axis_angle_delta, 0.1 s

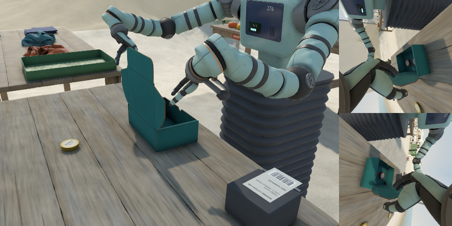R 581 -170 206, 49 42 -76, -65 76 0, 44, tips 13 11 104, 18 68 106, 3 68 105. L 581 213 205, 49 -41 -77, 64 77 0, 44, tips 13 -11 104, 18 -67 106, 3 -67 105. Base. Camera 951 876 505, -43 -80 -41, -88 47 1

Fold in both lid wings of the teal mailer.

right position: 0.1 0.2 -0.3; thumb: 0.0 0.0 0.0; index: 0.0 0.0 0.0; middle: 0.0 0.0 0.0
left position: 0.1 -0.2 -0.2; gripper: 4.4; thumb: 0.0 0.0 0.0; index: 0.0 0.0 0.0; middle: 0.0 0.0 0.0
base: 0.0 0.0 0.0
